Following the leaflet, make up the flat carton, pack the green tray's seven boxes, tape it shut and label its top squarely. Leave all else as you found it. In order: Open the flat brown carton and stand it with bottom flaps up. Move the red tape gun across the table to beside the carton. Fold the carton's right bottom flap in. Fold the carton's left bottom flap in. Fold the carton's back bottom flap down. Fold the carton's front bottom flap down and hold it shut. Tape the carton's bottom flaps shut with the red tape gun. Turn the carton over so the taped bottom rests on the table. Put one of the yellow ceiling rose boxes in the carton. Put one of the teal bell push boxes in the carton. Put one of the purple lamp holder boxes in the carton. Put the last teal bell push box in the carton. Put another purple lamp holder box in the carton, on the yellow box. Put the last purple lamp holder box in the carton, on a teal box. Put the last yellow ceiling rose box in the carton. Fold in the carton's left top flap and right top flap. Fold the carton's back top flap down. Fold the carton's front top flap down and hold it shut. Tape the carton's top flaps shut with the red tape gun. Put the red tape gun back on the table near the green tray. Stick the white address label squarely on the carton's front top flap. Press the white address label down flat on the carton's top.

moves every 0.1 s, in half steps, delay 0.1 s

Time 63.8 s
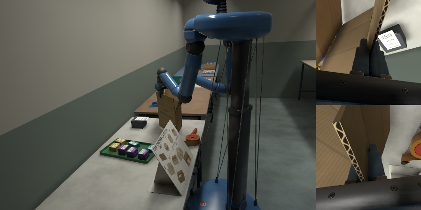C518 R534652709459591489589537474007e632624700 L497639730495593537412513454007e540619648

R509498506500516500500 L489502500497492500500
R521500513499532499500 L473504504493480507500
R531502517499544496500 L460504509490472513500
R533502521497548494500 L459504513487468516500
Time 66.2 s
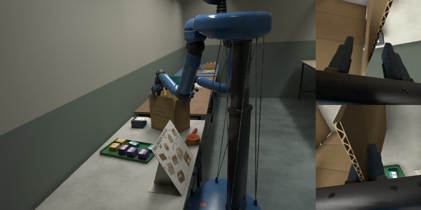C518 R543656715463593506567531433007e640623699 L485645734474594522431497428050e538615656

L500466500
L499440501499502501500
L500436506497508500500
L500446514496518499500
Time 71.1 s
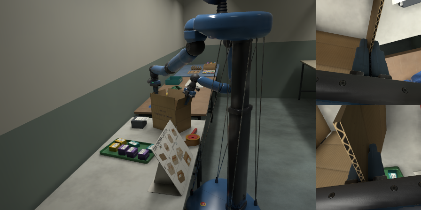C518 R546656718463593506567531433020e643623698 L487645764504600496429505570007e520574696

hold
R501494499501502499500
R504474499510504493500
R507454496518506487500
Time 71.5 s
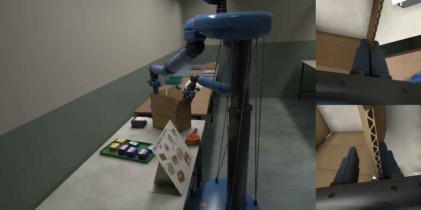C518 R546655718464593508567531433036e641623699 L487645764504600496429505570007e520574696

R508442494521510484500
R506444497521510484500
R487458513513506490500
R469474528
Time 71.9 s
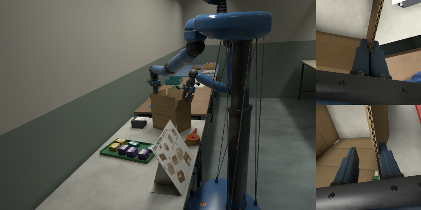C518 R547643718475594523566534434036e632624700 L487645764504600496429505570007e520574696

R466486534
R469494531 L503500500500500500500
R472500528
R472504528
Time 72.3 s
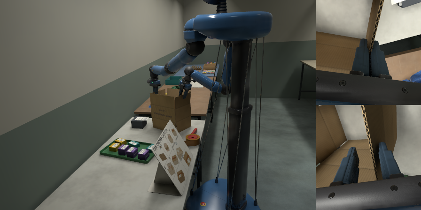C518 R540641725476594524567534433037e623623702 L487645764503600496429505570007e521575695

R470508530 L503500494
R465510533
R462512536
R458522540507504510500
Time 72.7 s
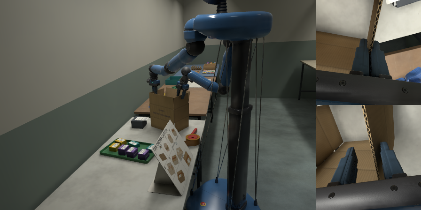C518 R537643728479596520569529434043e618622703 L484643766500600499427501568007e520574696

R463530537513510518500 L517512489
R475532531517518525500
R483532526520520528500
R487530521519520530500
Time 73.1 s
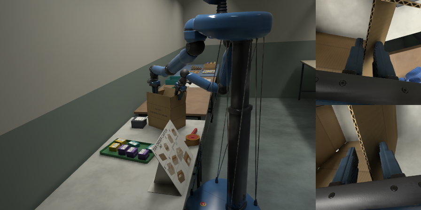C518 R531647733470591528560541431038e623623702 L485645766500600500428500569020e521576695

R490530518519520530500
R490528516517518531500
R494532514516518530500
R494542517514520531500
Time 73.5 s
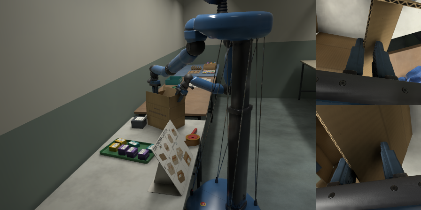C518 R531649734458581540543557430044e633623700 L486644765500600500429500570019e521576695

R493550521513520532500
R493552521510518532500
R493524513
hold
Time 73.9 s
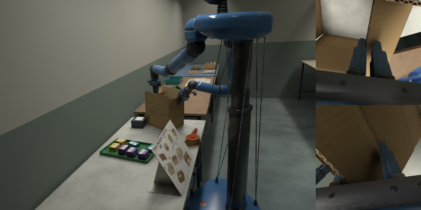C518 R532657736449570550524568430037e641623700 L486644765501600498428502570012e521576695

hold
R497500503503502506500
R496500504
hold
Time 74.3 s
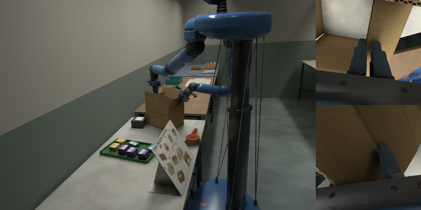C518 R532657736448568551522569431038e642623700 L486644765502600498428503570012e521575695

R496500504501500501500 L507504493496500496528
R496494501497494492500
R497490500493486479500 L506504491
R500486497490482473500
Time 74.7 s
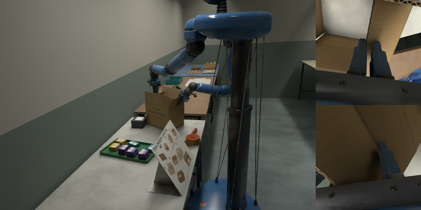C518 R532656736450572548528566430037e639623700 L487644765502600497428503570023e521576695

R504486496490482470500
R504484496490482470500
R504484496490482470500
R507484496489482469500
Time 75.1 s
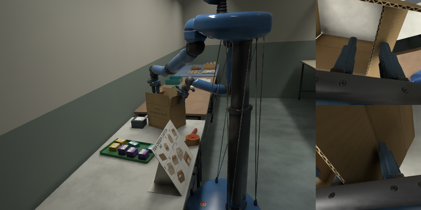C518 R533653735462586535551551431036e630623701 L487645764503600497428505570040e521575695

R507486496490484476500
hold
R501498499500498497500
hold
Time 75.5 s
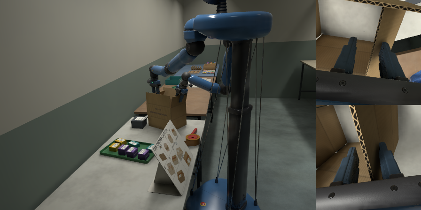C518 R534651734471592527564540434036e624623702 L487645764503600496428505570040e521575695

hold
L500500500
hold
R501500499500500500464 L500500500500500500510
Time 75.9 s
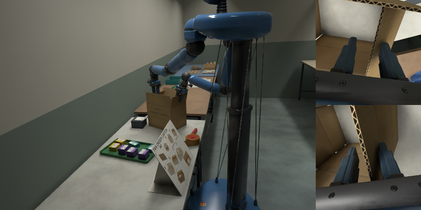C518 R534651734472592528564540434036e624623702 L487645764503600496428505570040e520575695

R504502496
R507504493
R510504490
R510504490 L501496499
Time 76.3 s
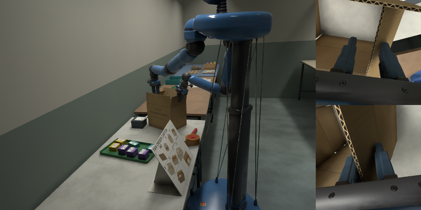C518 R535652733472592528564539434013e626623702 L487645764503600497428505570050e520575695

R510506490 L503492497
R510506490 L501486499
R508502491 L501478499
R511502489 L501470499
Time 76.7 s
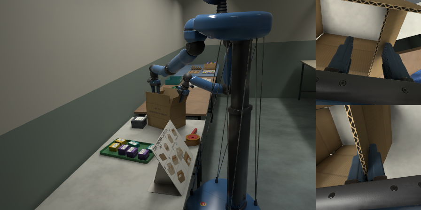C518 R537653731472592528564540435007e629623701 L487642764503600496428505570050e521576695

R517500486 L500464500
R520500483 L500462500
R520500480 L500462500
R515500484 L500472500
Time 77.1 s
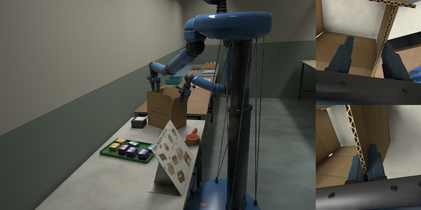C518 R540653728472592528564540434007e633624700 L487635764503600496428505570050e521577695

R507500493
L500498500
hold
hold
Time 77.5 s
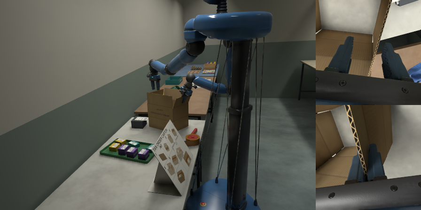C518 R542653726472592528564540434007e634623700 L487632764503600496428505570050e521576695

hold
R504500487 L503490480506476500500
R510500476 L504480462510452501500
R513500470 L504480448513442501500
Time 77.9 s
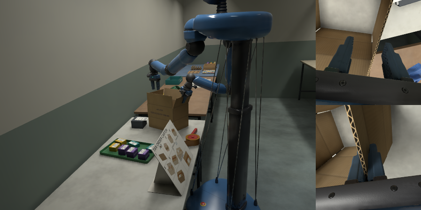C518 R542653725472592529564540435007e635623700 L487631762503600499420503561050e522584690

R513500467 L504478445513440501500
R513500467 L504486445516438501500
R511500472 L503494443518438504500
R508500483 L503500443517438503500
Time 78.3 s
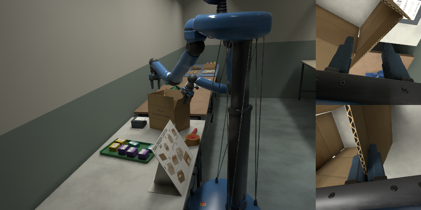C518 R545653718472592529564540434007e638623700 L488627750499599512402497519050e526600676

R504500493 L503504443516438501500
L501506442514438500500
L501504442511438500500
L501504450510440499500
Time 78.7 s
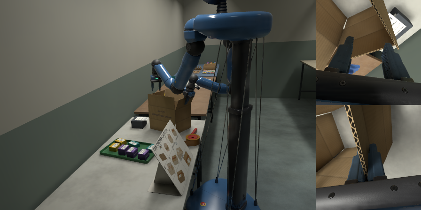C518 R546653717472592529564540435007e639623700 L488628737490597521404496472050e532610664

L500508460510440499500
L497510477510438499500
L497510492511440500500
L499508499508460500500
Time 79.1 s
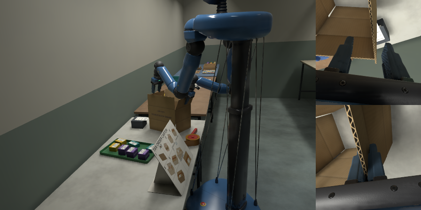C518 R546653717472592529564540435007e639623700 L488629730480595522427501431050e536614658

hold
L500500500500498500500
hold
hold
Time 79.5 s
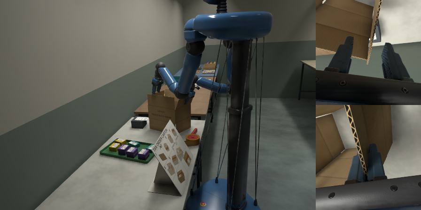C518 R546653717472592528564540435007e639623700 L488630730477595522436503423050e536614658

L497512500500498503500
L493530501497496506500
L492538503496496507500
L492538503497496509500
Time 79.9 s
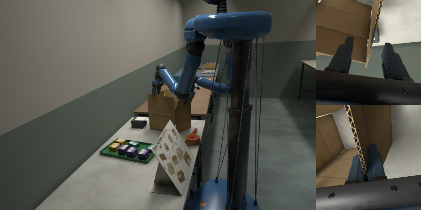C518 R546653717472592528564540435007e639623700 L486635730474594520438499422050e538615656

L493538504499496507500
L493536504499496507500
L494524500499496504500
L499510499500498503500
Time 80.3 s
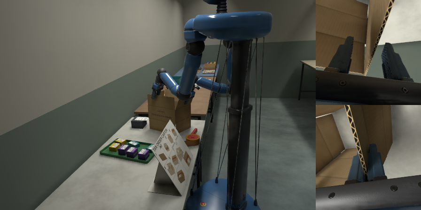C518 R546653717472592528564540435007e639623700 L485643731469593518441495420050e539616655

L500500500
L500498500500500500460
L500498500500500500460
L500498500500500500460
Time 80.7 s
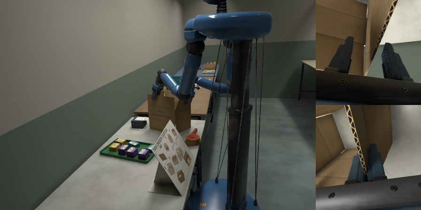C518 R546653717472592528564540435007e639623700 L485643731468593518441495420048e539616655

L500500500500500500460
L500500500500500500466
hold
hold
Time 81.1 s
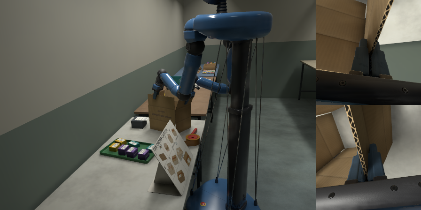C518 R546653717472592528564540435007e639623700 L485643731468593518441495420007e539616655

hold
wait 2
R493488493499486501500 L514486497503510497500
R486478486497472500500 L528476494507522493500
R479478485499460499500 L541480493510532490500
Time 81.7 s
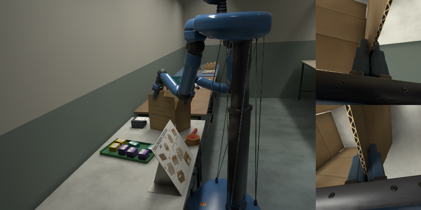C518 R545652716470592525569539439007e638623700 L486641731471593521436497423007e540617653

R474488483500454500500 L552488493513538487500
R470492485500450500500 L557494497511540486500
R467494487500452500500 L557498500510538484500
R467496493499458501500 L550500504508534486500
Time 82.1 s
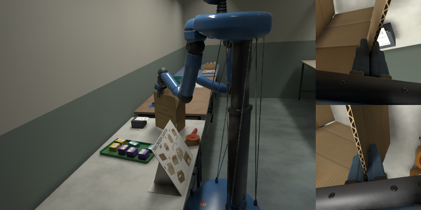C518 R539649712465593513587537467007e633624700 L497639730487593535417509445007e542619647

R475498497499470501500 L537500505508526486500
R492496500500494503500 L506504500510508479500
R504494504500516506500 L476512490513494467500
R516496510500534506500 L449516486520482457500
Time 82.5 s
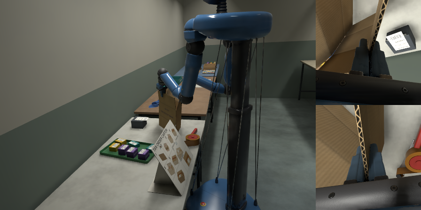C518 R537649712467594508591534476008e631624700 L501639730501591542414522455008e540619646

R526502514500544503500 L431516485527474456500
R528502517500550500500 L428518485529470459500
R530502518500550500500 L433520488531470460500
R526502517499544501500 L448520490528474466500
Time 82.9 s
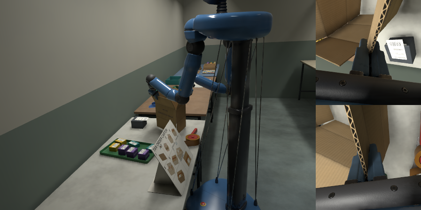C518 R542650715471594519579534449007e634623700 L487643728518578560436556448007e534619642

R520502514499536501500 L463516492521478476500
R511502508500520500500 L483506500506488494500
R504502504 L501496507487498513500
R501504501499502501500 L514490514470502530500
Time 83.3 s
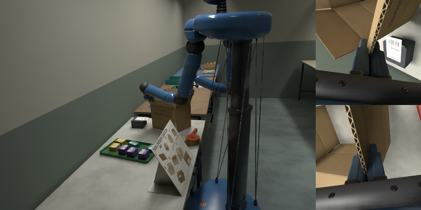C518 R546651717476594524566534433007e635623700 L480645727518570569450567446007e534619641

R503508500 L521490518461502540500
R500508500 L524492524458502543500
R500506500 L524494524459500541500
R497504500 L520496520468500533500
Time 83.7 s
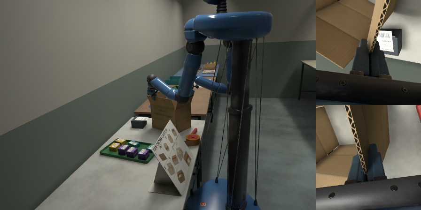C518 R546652717476594524566534433007e635623700 L485643731494589545434531431007e537618648

R497504500 L514498514477500523540
L506500506489500511540
L501500501497500503540
L499500499501500499540
